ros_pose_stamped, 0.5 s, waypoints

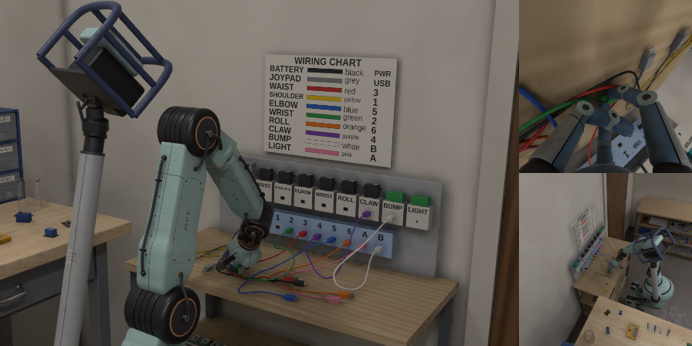R 419 106 10, 41 51 -76, 48 59 65, 20, tips 0 28 102, 13 4 143, -12 4 143. Base. Camera -942 -800 652, 83 51 -22, 53 -85 1
pose: {position: {x: 0.4188, y: 0.1057, z: 0.0104}, orientation: {x: 0.315, y: 0.884, z: 0.327, w: 0.115}}
gripper: {position: 0.0197}
thumb: {thumb_x: 0.0000, thumb_y: 0.0284, thumb_z: 0.1025}
index: {index_x: 0.0125, index_y: 0.0040, index_z: 0.1426}
middle: {middle_x: -0.0115, middle_y: 0.0037, middle_z: 0.1428}
base: {forward: 0.0000, left: 0.0000, turn_left: 0.000}

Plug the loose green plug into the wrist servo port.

pose: {position: {x: 0.4187, y: 0.1057, z: 0.0104}, orientation: {x: 0.315, y: 0.884, z: 0.326, w: 0.114}}
gripper: {position: 0.0040}
thumb: {thumb_x: 0.0000, thumb_y: 0.0282, thumb_z: 0.1006}
index: {index_x: -0.0058, index_y: 0.0011, index_z: 0.1325}
middle: {middle_x: 0.0057, middle_y: -0.0009, middle_z: 0.1317}
